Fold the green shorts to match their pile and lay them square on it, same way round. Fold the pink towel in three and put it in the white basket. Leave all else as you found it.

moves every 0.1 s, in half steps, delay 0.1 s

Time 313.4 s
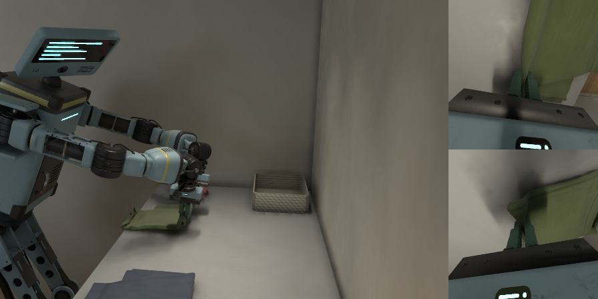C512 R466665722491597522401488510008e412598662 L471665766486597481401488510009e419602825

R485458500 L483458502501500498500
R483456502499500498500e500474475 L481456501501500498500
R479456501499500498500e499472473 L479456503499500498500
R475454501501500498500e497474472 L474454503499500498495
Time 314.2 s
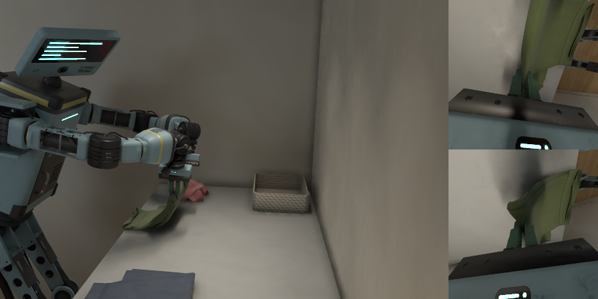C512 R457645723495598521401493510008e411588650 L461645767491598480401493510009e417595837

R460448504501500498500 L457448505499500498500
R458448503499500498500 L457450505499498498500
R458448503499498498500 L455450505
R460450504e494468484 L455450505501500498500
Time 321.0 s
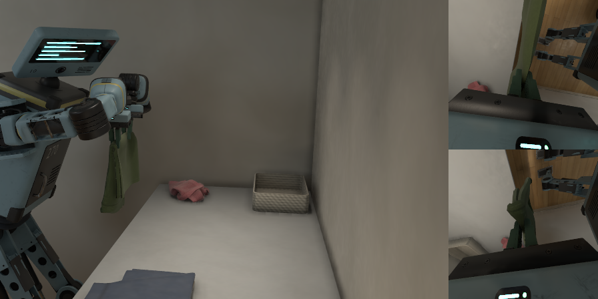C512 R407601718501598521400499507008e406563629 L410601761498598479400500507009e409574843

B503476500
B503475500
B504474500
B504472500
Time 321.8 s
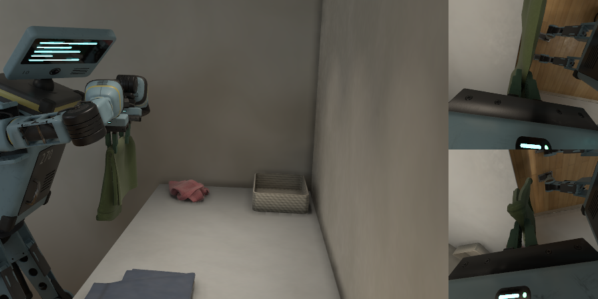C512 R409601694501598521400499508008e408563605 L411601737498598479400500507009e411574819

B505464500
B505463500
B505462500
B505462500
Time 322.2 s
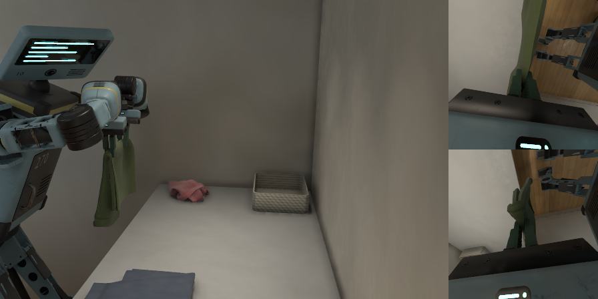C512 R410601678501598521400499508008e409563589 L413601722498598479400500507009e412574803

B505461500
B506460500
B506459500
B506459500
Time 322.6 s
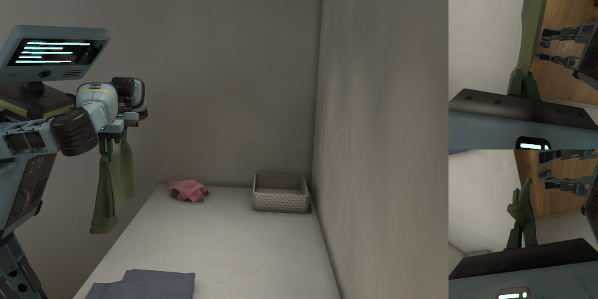C512 R411601661501598521400499508008e410563572 L414601705498598479400500507009e413574786

B505459500
B505459499
B505459499
B506459500
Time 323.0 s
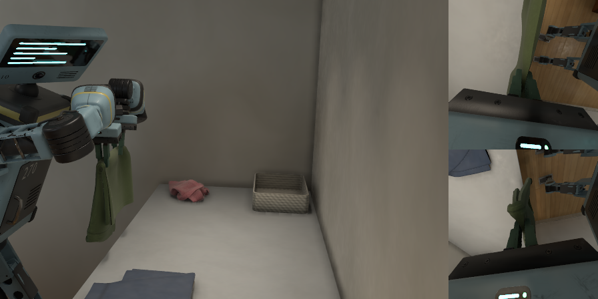C512 R412601643501598521400499508008e411563554 L415601687498598479400500508009e414574768

B506460500
B506460500
B505460500
B505461500
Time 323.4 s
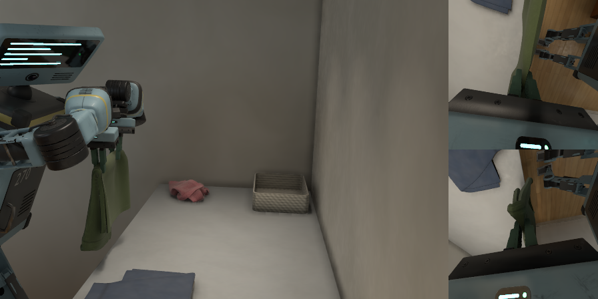C512 R413601626501598521400499508008e412563536 L416601669498598479400500508009e415574750

B505462500
B505463500
B505463500
B505465500
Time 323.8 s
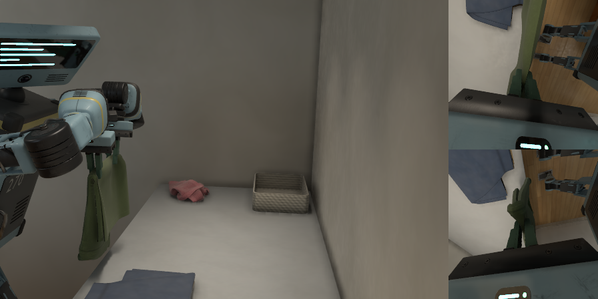C512 R414601609501598521400499508008e413563520 L417601653498598479400500508009e416574734

B505466500
B505467500
B504469499
B504471499
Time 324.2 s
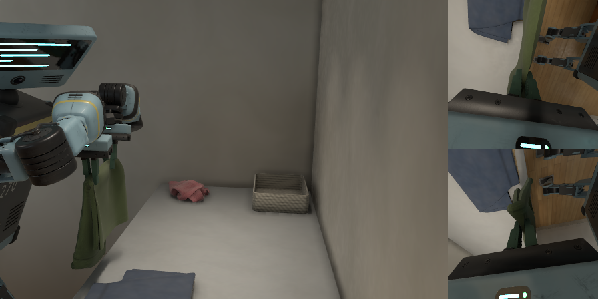C512 R415601594501598521400499508008e414563506 L418601638498598479400500508009e417574720

B504472500
B504473500
B503475500
B503477500
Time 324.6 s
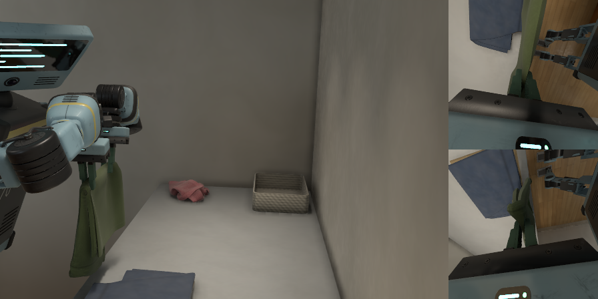C512 R416601582501598521400499508008e414563494 L419601626498598479400500508009e418574708

B503480500
B503482500
B502483500
B502485500
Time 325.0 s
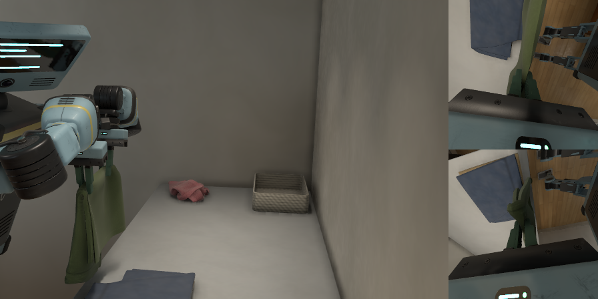C512 R416601574501598521400499508008e415563486 L419601617498598479400500508009e419574700

B502488500
B501490500
B501492500
B501494500
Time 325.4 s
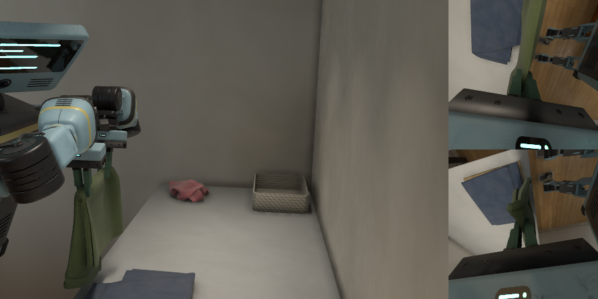C512 R417601569501598521400499508008e415563481 L419601612498598479400500508009e419574695

hold
hold
hold
hold
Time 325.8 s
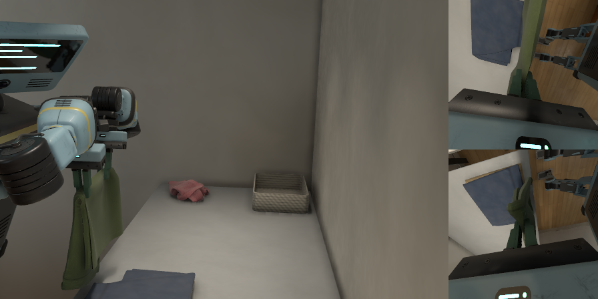C512 R417601567501598521400499508008e415563480 L420601611498598479400500508009e419574694

hold
hold
hold
hold
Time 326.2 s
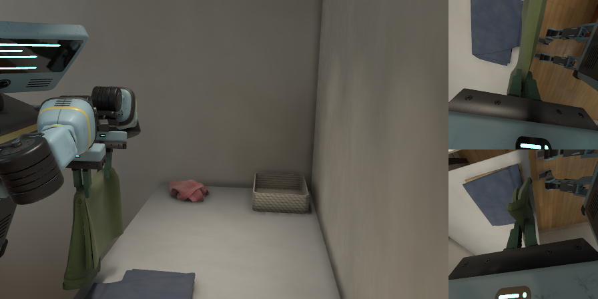C512 R417601567501598521400499508008e415563480 L420601611498598479400500508009e419574694

R500500500
L500500500
hold
hold
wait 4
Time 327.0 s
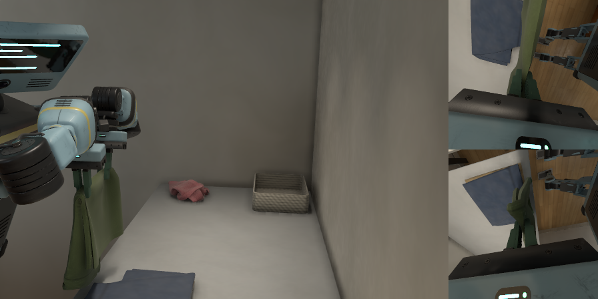C512 R417601568501598521400499508008e415563480 L420601611498598479400500508009e419574694

hold
R498510491 L500510492
R498520483500498500500 L498520483500498500500
R499526479 L499526481
R501524482501498498500 L500526484500498500500
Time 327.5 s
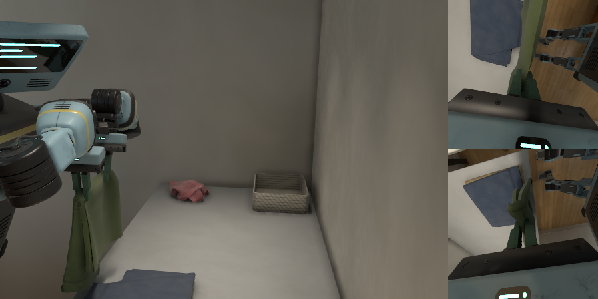C512 R416604565500598521400499507008e414566477 L419604609498598479400500507009e421576692

R502526486499498498500 L499528487
R503526490498498499500 L500526492501498498500
R504528493 L502528494500498500500
R506530493499500502500 L503530497
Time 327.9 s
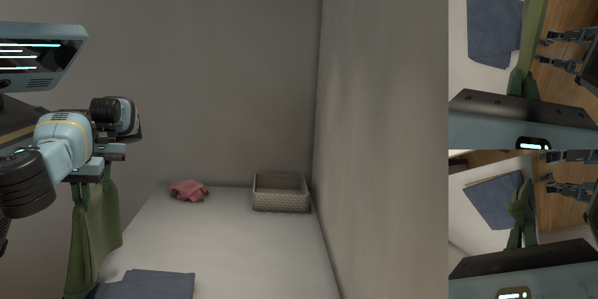C512 R417610563501598521400500506008e413570475 L419610606499598480400500506009e422580691

R510530494499500502500 L509530498499500502500
R511530497501500502500 L511530499499500504500
R513530497501500502500 L513530497
R516530496499500504500 L515530498501500502500
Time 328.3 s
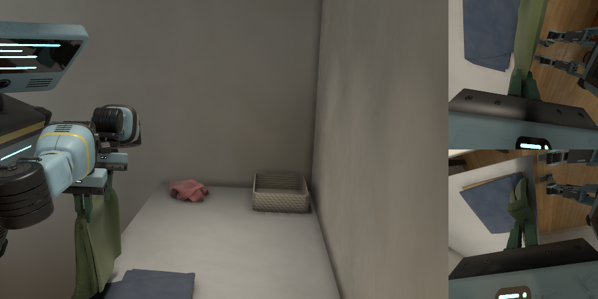C512 R419617562499598521400498506008e413574474 L421617606496598479400497505009e421584691

R518528496499500504500 L517528498501500502500
R517528498501500504500 L516528500501500504500
R517528498501500504500 L516528500501500504500
R517526498 L518526501501500504500
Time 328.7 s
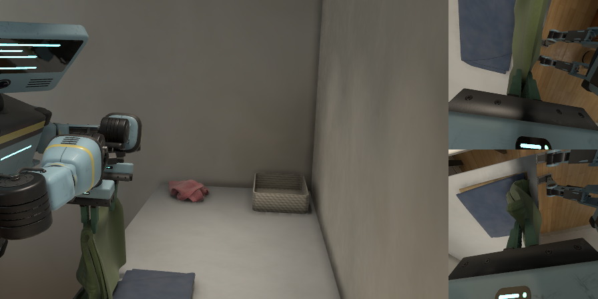C512 R423624561495598521400494505008e413579474 L425624605493598480400494505009e421588691

R519526497499500504500e501508502 L519524499499500504500
R519524497499500504500 L519524499499500504500
R513514499 L513516499
hold
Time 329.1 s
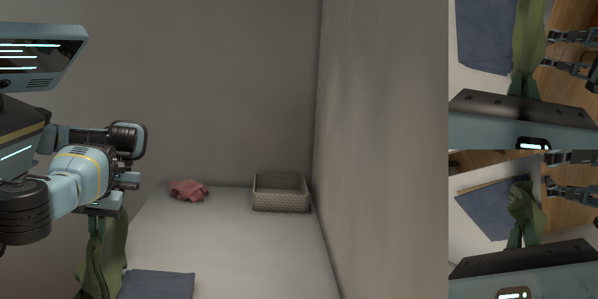C512 R426628561493598521401491505008e413581474 L428629605490597479401491506009e421591690

hold
L499498502
hold
hold
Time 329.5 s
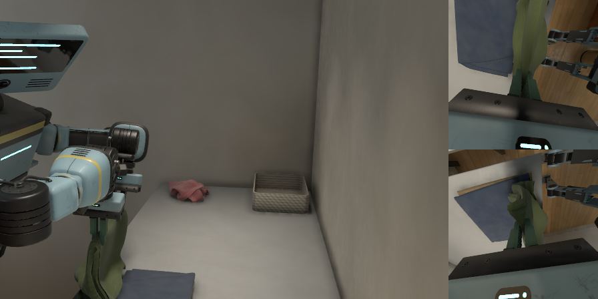C512 R426628561493598521400492505008e413581475 L429629605490597479401491506009e421591690

hold
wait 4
R517496498501500502500 L517496498501500502500
R534492497500500506500 L533492499501500504500
R540494496500500506500 L540492496500500506500e509488488
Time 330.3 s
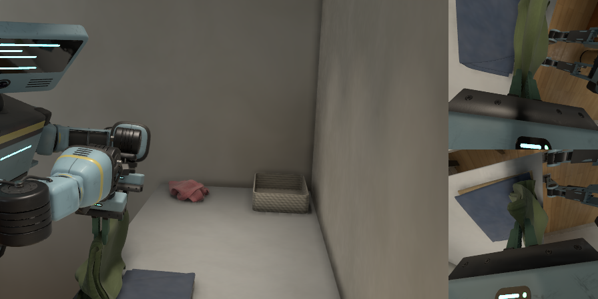C512 R430628561491597521401489505008e414581475 L432628605489597480401490506009e422590689

R540496496500500506500 L540494498500500506500
R538496496500500506500 L538496498500500506500
R536498497500500506500 L538498498500498506500
R536500497501500504500 L538500498501500504500
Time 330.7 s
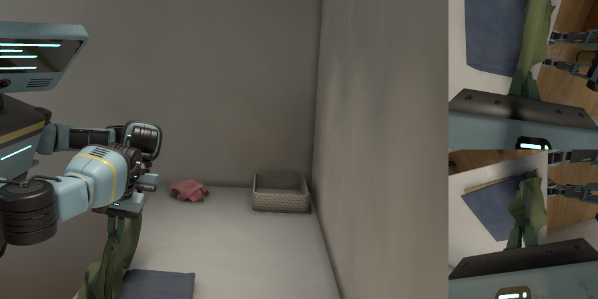C512 R438627560486597522401484505008e415581478 L440627604484597480401484505009e424589686

R536502497500500506500 L538502498501500504500
R536504497500500506500 L536504497500500506500
R536506497498500506500 L533508499500500506500
R534510497501500504500 L533510499500500506500
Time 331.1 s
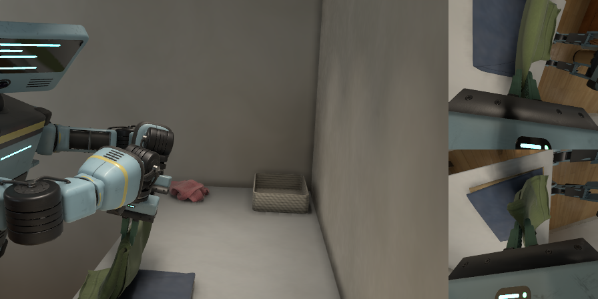C512 R446628560481596522402480505008e417582481 L448628604479596480402480506008e426589682

R532512496501500504500 L532510498501500504500
R519508497 L519508499
hold
hold
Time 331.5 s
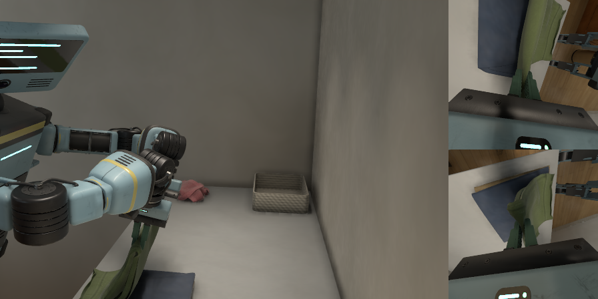C512 R450630559480595522403478505008e418583484 L452630603477595480403478506008e427590680

hold
hold
hold
hold
R515514498499500504500 L517514498501500504500
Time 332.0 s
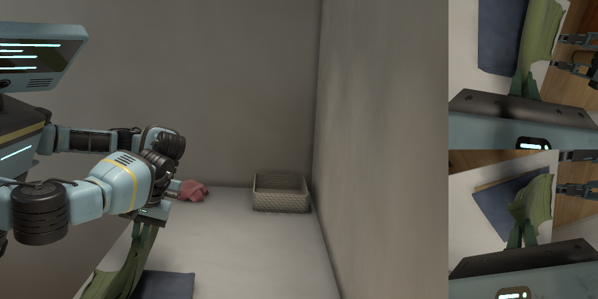C512 R450630559480595522403478505008e418583483 L452630603478595480403478506008e427590680

R532528496e507506519 L532528498
R538536496500500506500e508510523 L538536498501498504500
R536532497501500504500 L536534497499498504500
R532534498501500504500 L532534496501498504500
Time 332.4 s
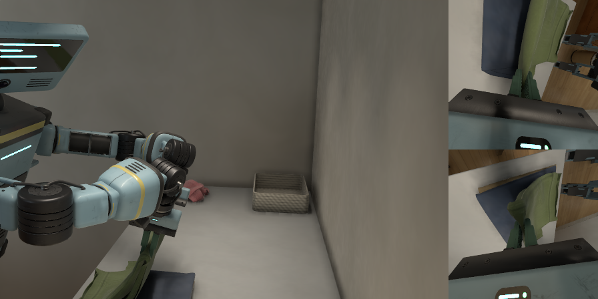C512 R457636559476594522404474505008e420586488 L459637603474595480403474505008e428592675

R530534496499500504500 L530534498501500504500
R528534497499498504500 L528534497501500504500
R525534499501500504500 L523534498499500504500
R521534497501500504500 L521532499499498504500
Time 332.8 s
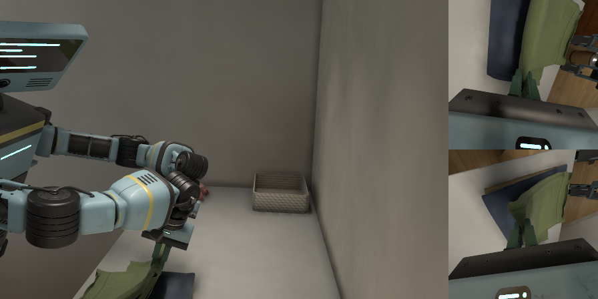C512 R463644558472594522405471505008e421589494 L465644602470594481404471505008e430595670

R519532497 L521532499
R519532499499500502500 L519532499501500502500
R519534499501500504500 L517534498501500504500
R517534498501500504500 L517532498501500504500
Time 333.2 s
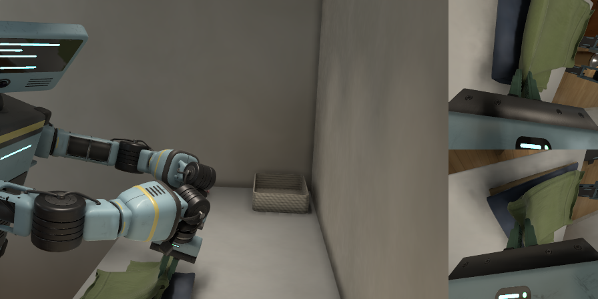C512 R467651558470593522405468504008e422593499 L469651602468593481405468504008e431598665

R515532498499500504500 L516532500501500504500
R515532498499500504500 L515532500
R515532500 L513532499499500502500
R513532499499500502500 L513532499499500504500
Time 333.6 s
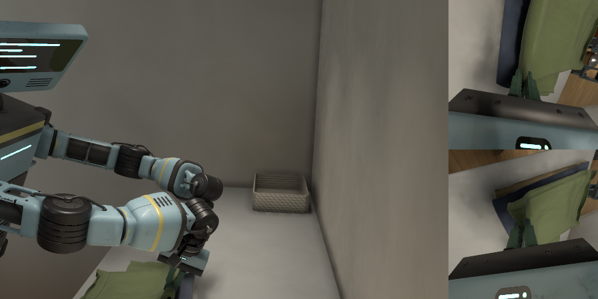C512 R471659558467592522406466504008e423596506 L473659602465592481406466504008e431600660

R509532498501500504500 L511532499501500504500
R506532500501500504500 L508532500501500504500
R506530500499500504500 L506530500
R504520501 L502520501501500502500
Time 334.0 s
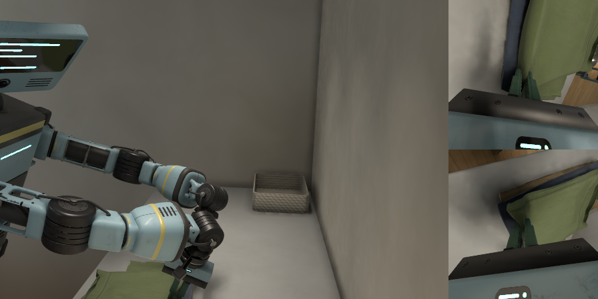C512 R472665558465591523407463504008e423599513 L474665601463591480407463504008e431602654

R500510500
hold
L499506502
hold
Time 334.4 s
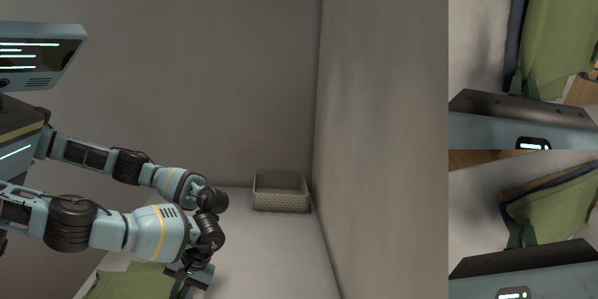C512 R472665558464591523407462504008e423599515 L474665601462591481407462504008e431603653

R501508496498500499510 L501506502500500500509
R503508497
R504506499 L504504501501500498510
R506496500501500498497 L506500502501500496506
R506494500501500496506 L506498502501500496504
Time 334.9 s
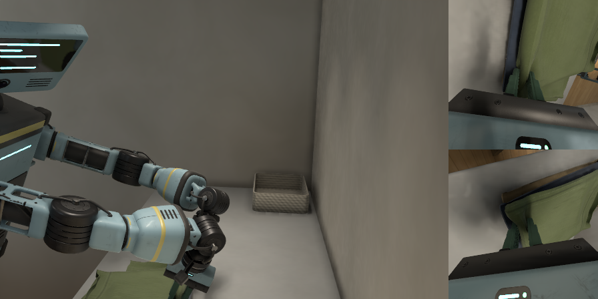C512 R473666557465591522407463504018e423599515 L475665601463591481407463504017e431603653

R506494500 L506496500
R506494500499500498510 L506494500501500498511
R506492500 L506492500
R506490502501500498508 L506490500499500498508
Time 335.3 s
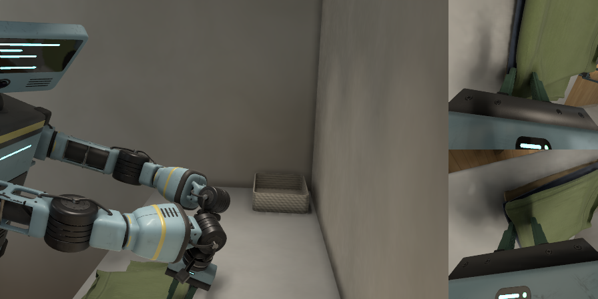C512 R474665557466592522407465504032e423598515 L476665602464591481407464504032e432602653

R506490502501500498500 L507490498
R506488500 L506488500501500496500
R507486498500500494500 L506484500500500494500
R509480498499500489503e502482463 L508480500499500489504
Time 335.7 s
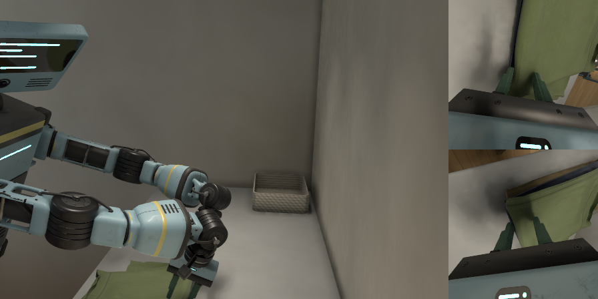C512 R476662557468592522406466504040e424597514 L477662601466592481406466504040e432600654

R507472498499502487500e503478459 L508474500499500487500
R506466500499502487500 L509468498499502487500
R506462500499500487500 L509460498499502487500
R504466499499500489505 L502466499501500490504
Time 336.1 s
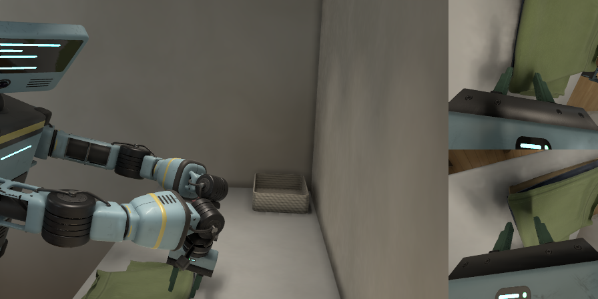C512 R477656557477595522403475505043e424593506 L479656601475595480403475505044e432597659

R500464500495500488500 L498464501501500488500
R492464498490500489503 L493464504503502488503
R483464495489500489500 L485464508505502489500
R475462491488500491503 L479464509505502489503
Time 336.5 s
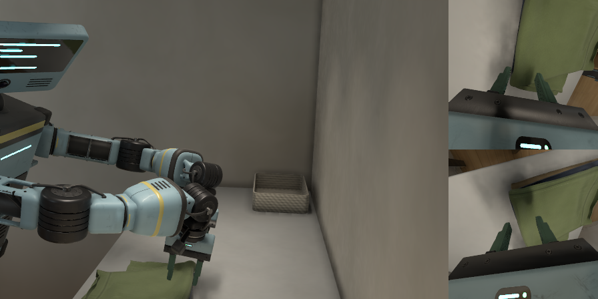C512 R476648557485597517402484506051e423588500 L479648602483597482401484506051e432594665

R468462489488500491500 L472462511505502489500
R461462490488500491503e491466458 L465462513505502489503
R454460486488500491500 L458462518505500491500
R448458484488500491500 L454460519505500491503
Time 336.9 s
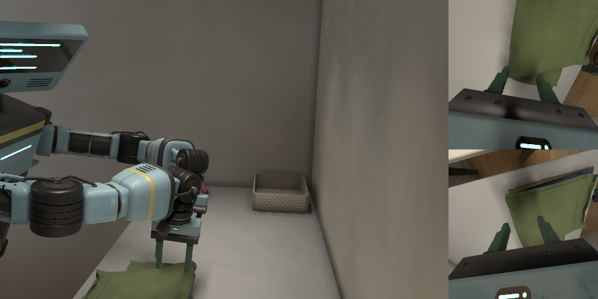C512 R469640555493599508401492507057e421581491 L472640604492599486400492506057e430590674

R445456483488500491500 L449456519505502489500
R444462485490498491500 L447462519505502491500
R463476490493498494500 L468476512503502495500
R486492496498500499503 L488492505
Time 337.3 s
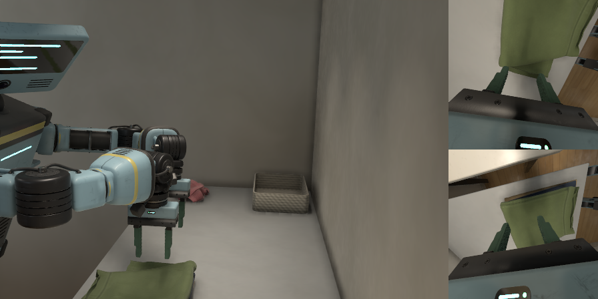C512 R458631551500600501400500507057e418576484 L462631608499599489400500507060e427587681

hold
hold
hold
hold
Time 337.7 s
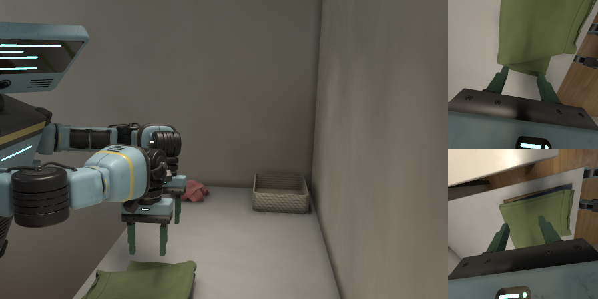C512 R457631551500600500400500507060e419576484 L462631609499599490400500507060e427587682

hold
hold
B500501500
B500503500
B500506500
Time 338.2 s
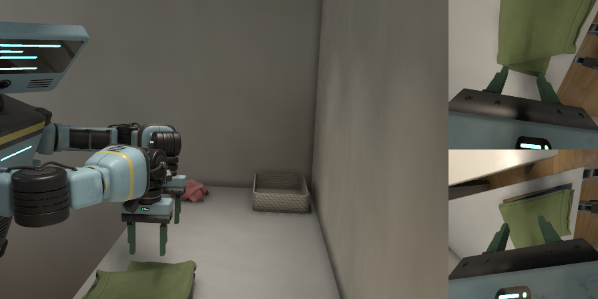C512 R457631551500600500400500507060e419576484 L461631609499599490400500507060e427587682

B500508500
B499511500
B499513500
B499515500
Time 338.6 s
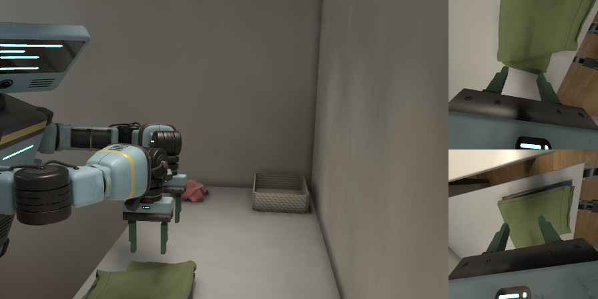C512 R457631555500600500400500507060e419576489 L462631613499599490400500507060e427587686

B500517501
B499519501
B499521500
B499524500
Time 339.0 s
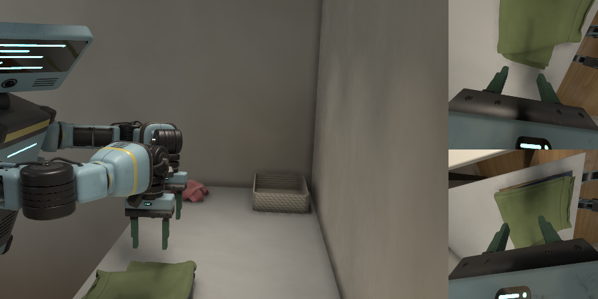C512 R458631563500600500400500507060e419576497 L462631620499599490400500507060e427587694

B499526500
B499527501
B499529501
B499530500
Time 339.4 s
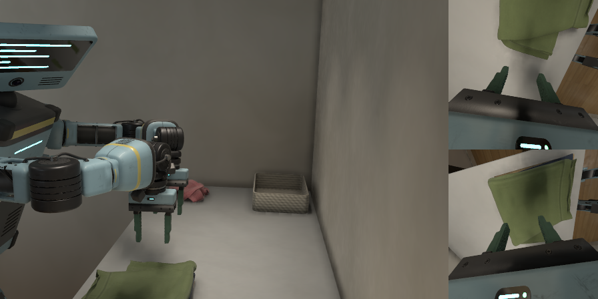C512 R458631576500600500400500507060e420576509 L462631634499599490400500507060e427587706

B499532500
B499533500
B498535501
B498536501
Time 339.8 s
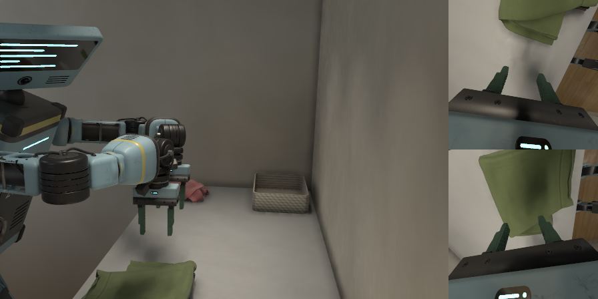C512 R459631588500600500400500507060e420576523 L463631646499599490400500507060e428587721

L500500500 B498537501
B499538500
B499539500
B498540500
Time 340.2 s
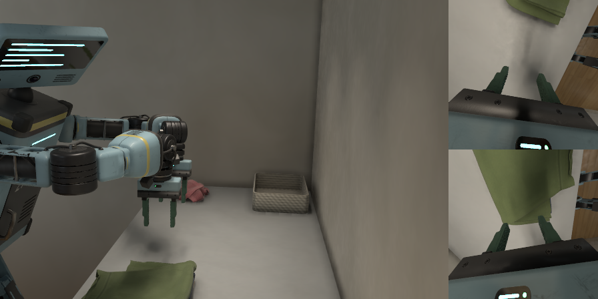C512 R459631605500600500400500507060e421576539 L463631662499599490400500507060e428587737

B498540501
B498541501
B498540501
B499540500
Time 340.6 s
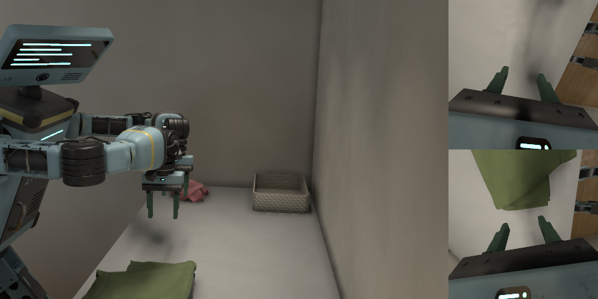C512 R460631622500600500400500506060e421576557 L463631680499599490400500507060e428587755

B499541500
B498541501
B498541501
B498540501
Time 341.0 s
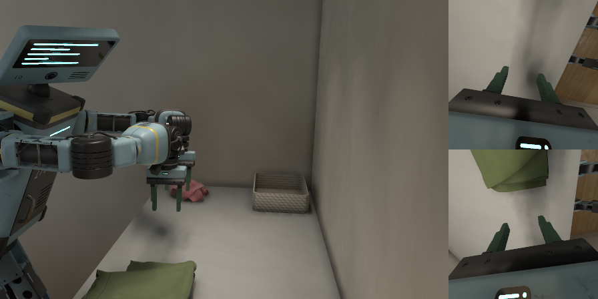C512 R460631642500600500400500506060e422576575 L464631700499599490400500506060e429587772

B498539500
B499539500
B499538501
B498537501
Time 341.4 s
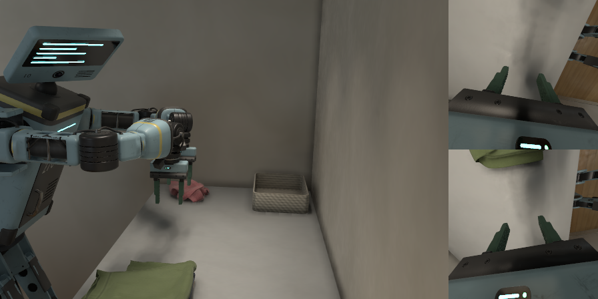C512 R461631657500600500400500506060e423576592 L464631714499599490400500506060e429587789

B498536501
B499535500
B499533500
B499532500
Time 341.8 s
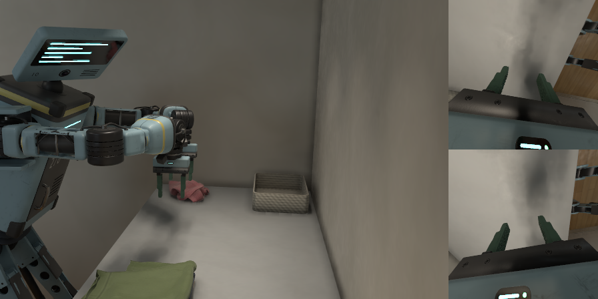C512 R461631673500600500400500506060e423576607 L465631730499599490400500506060e429587804

B499531501
B499529501
B498527500
B499525500
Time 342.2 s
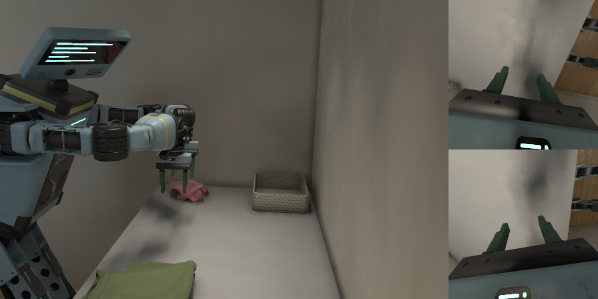C512 R462631686500600500400500506060e424576620 L465631744499599490400500506060e429587817

B499524500
B499522501
B499519500
B499517500
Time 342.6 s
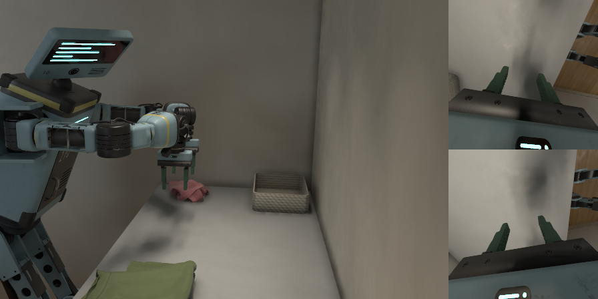C512 R462631696500600500400500506060e424576629 L465631754499599490400500506060e429587827

B499515500
B500513501
B500510500
B500508500
